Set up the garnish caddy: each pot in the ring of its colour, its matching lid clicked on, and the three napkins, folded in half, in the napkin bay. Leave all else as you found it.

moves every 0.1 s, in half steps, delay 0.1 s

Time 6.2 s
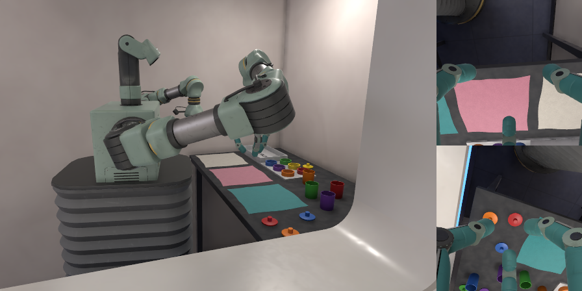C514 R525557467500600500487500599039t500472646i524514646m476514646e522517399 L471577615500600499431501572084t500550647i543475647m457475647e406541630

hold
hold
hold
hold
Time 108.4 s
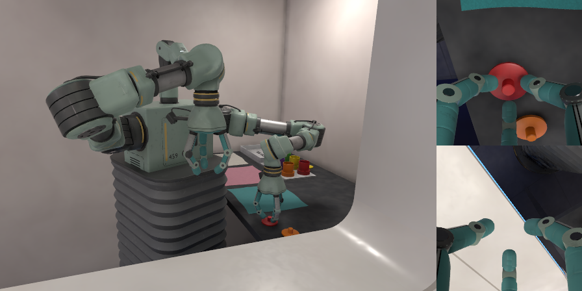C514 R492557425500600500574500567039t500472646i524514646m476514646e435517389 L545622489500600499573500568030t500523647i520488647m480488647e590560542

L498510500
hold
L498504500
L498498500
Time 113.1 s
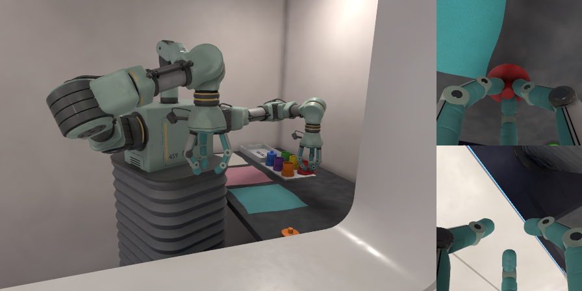C514 R492557425500600500574500567039t500472646i524514646m476514646e435517389 L594596547499600500543500590010t500513646i513492646m490494646e565547611

L524496622500488500500
L524496622502488500500
L524496622502488500500
L524496624502488500500e449498536
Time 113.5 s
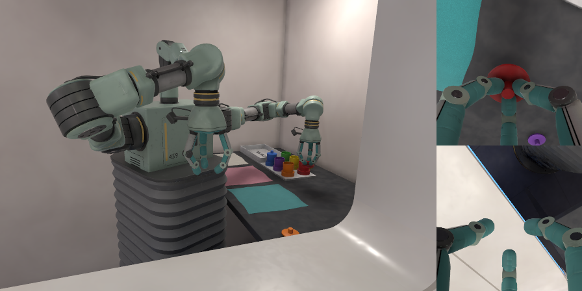C514 R492557425500600500574500567039t500472646i524514646m476514646e435518389 L599596567499600499537501593010t500513646i513492646m490494646e554548620

L522496624502488500500e452498529
L522496622500488498500e463498522
L524498622502488498500e464494519
L524498622502488498500e472488514
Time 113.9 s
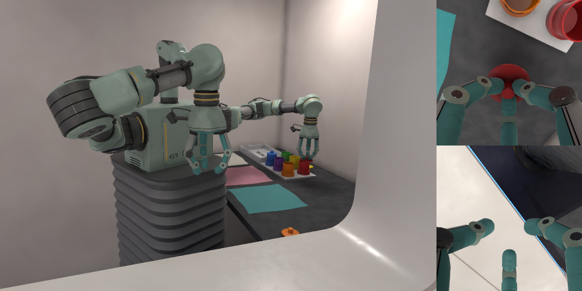C514 R492557425500600500574500567039t500472646i524514646m476514646e435518389 L604596588499600500531500595010t500513646i513492646m490494646e546547626

L524498620502488500500e483490509
L520504606500490500500
L515512587500492500500
L508524557
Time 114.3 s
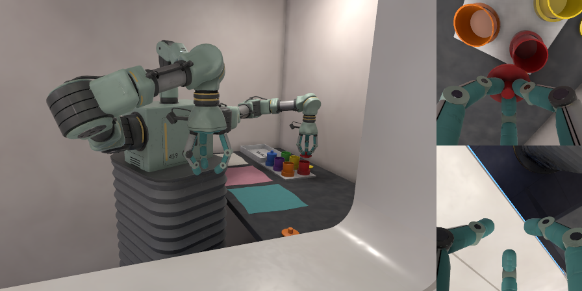C514 R492557425500600500574500567039t500472646i524514646m476514646e435518389 L609596607500600500524500597010t500513646i513492646m490494646e542546628

L505530532
L500522512
hold
hold
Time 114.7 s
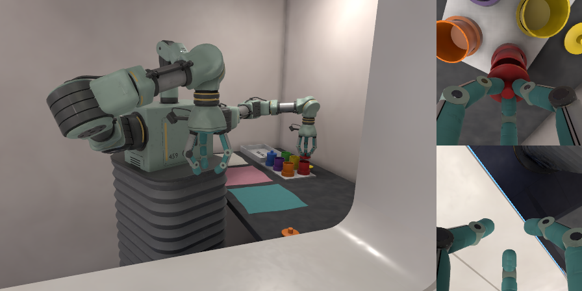C514 R492557425500600500574500567039t500472646i524514646m476514646e435518389 L610601615499600500522501597010t500513646i513492646m490494646e541547628

hold
hold
L498498500
L496502501t501488494i484512490m514509491
L496504501
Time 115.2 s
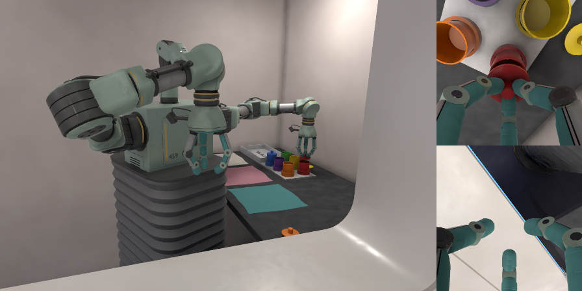C514 R492557425500600500574500567039t500472646i524514646m476514646e435518389 L610601615500600500522500598010t500513646i513492646m490494646e541547628

L494506501
L494506501
L494506501
L496506501
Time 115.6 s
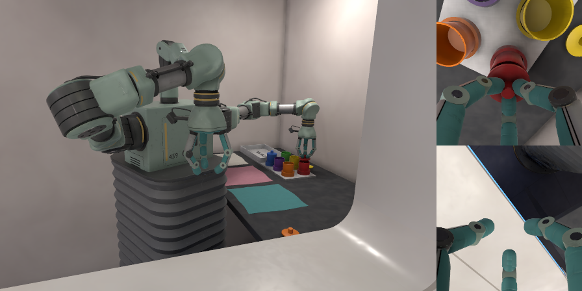C514 R492557425500600500574500567039t500472646i524514646m476514646e435518389 L610603615500600500522500597010t500513646i513493646m490494646e541547629

L496506501
L496506501
L496504501
L498504498
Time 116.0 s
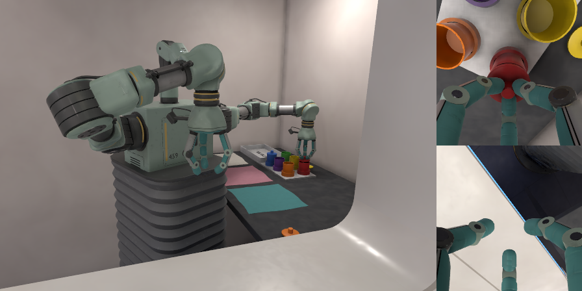C514 R492557425500600500574500567039t500472646i524514646m476514646e435518389 L610604615500600500522500597010t500513646i513493646m490494646e540548629

L498506498
L498506498
L496506501
L496506501
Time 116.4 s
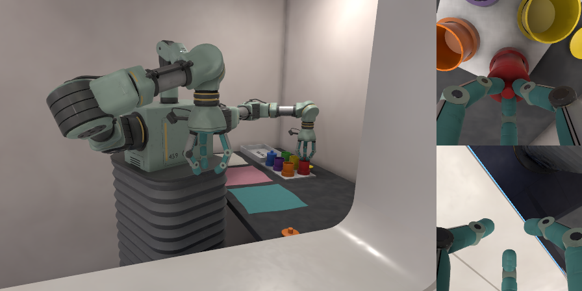C514 R492557425500600500574500567039t500472646i524514646m476514646e435518389 L610606615500600500522500598010t500513646i513493646m490494646e541549629

L496506501
L498496500
hold
hold
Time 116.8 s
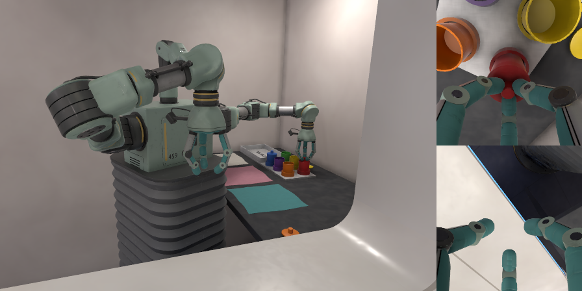C514 R492557425500600500574500567039t500472646i524514646m476514646e435518389 L610606615500600500522500598010t500513646i513493646m490494646e540549629

hold
hold
hold
L496500501t501487494m514508492
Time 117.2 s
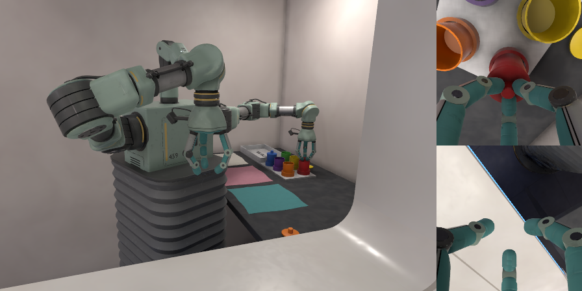C514 R492557425500600500574500567039t500472646i524514646m476514646e435518389 L610606615500600500522500597010t500513646i513493646m490494646e541549629

L496506501t501487494
L496512501t501487494
L496516501t501487494
Lt501487494m513508492
Lt501487493
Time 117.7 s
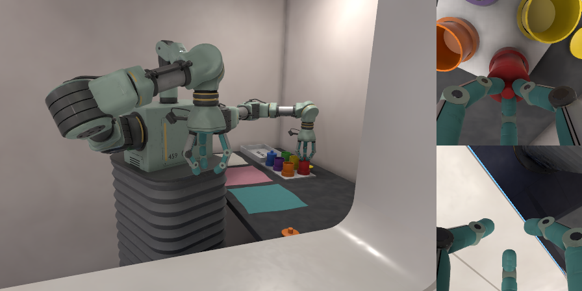C514 R492557425500600500574500567039t500472646i524514646m476514646e435518389 L610606615500600500522500597010t500513646i513493646m490494646e540549629

L498518502i484509490m515509490
hold
hold
L496516501
hold
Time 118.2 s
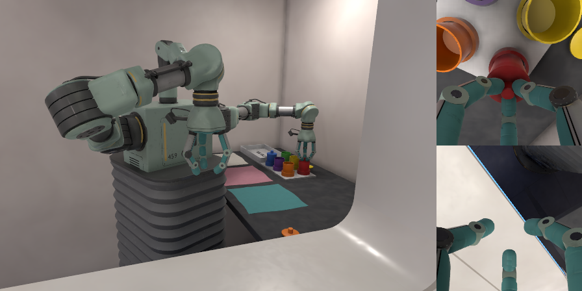C514 R492557425500600500574500567039t500472646i524514646m476514646e435518389 L610606615501600500522500598010t500512646i513492646m490494646e541549629

hold
L498502502
hold
L498498500
L496494501
L496488501
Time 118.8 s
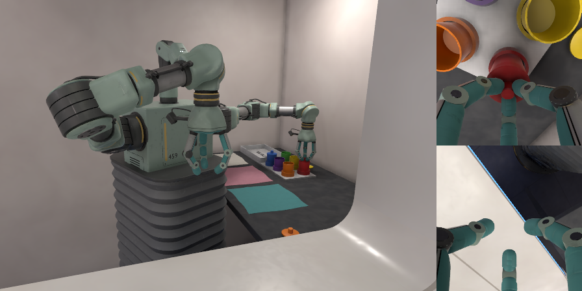C514 R492557425500600500574500567039t500472646i524514646m476514646e435518389 L610606615500600500522500598010t500512646i513492646m490494646e541549629

L496482501
L496482499
hold
hold
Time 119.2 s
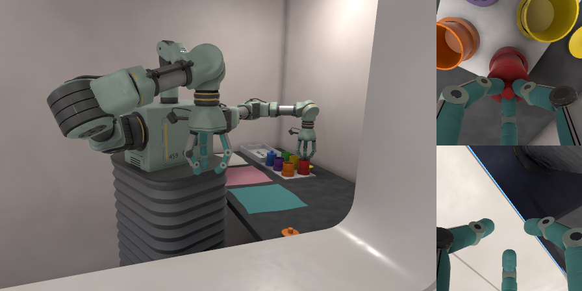C514 R492557425500600500574500567039t500472646i524514646m476514646e435518389 L610605615500600500522500597010t500513646i513492646m490494646e541548629

hold
hold
L498502500
L498504500
L498508500
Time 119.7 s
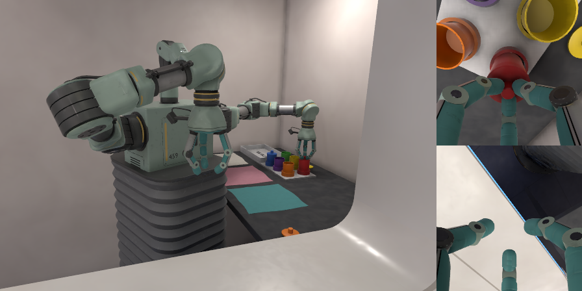C514 R492557425500600500574500567039t500472646i524514646m476514646e435518389 L610605615500600500522500598010t500513646i513492646m490494646e540548629

L496508501
hold
hold
hold
